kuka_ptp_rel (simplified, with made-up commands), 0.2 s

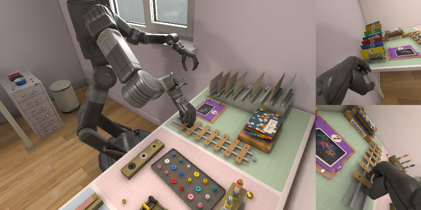R joints 21 62 -65 113 14 -94 115, 301 -401 22, -12 -13 -98, 50 -86 5, 16, tips 15 25 124, 15 69 125, 7 44 74, -10 40 66, -22 40 59. L joints 41 21 -58 86 52 -44 16, 491 -41 116, -6 -37 -93, -80 58 -18, 31, tips 15 -24 124, 21 -70 125, 4 -69 125, -12 -70 122, -28 -72 109. Torso joints 393. Base. Camera 1 -998 644, 21 77 -60, 95 -31 -7

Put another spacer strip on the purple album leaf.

R: GRIP(10.4)
R: SET_thumb({thumb_x 0.0, thumb_y 1.0, thumb_z 0.0})
R: SET_index({index_x 0.0, index_y -2.4, index_z 0.0})
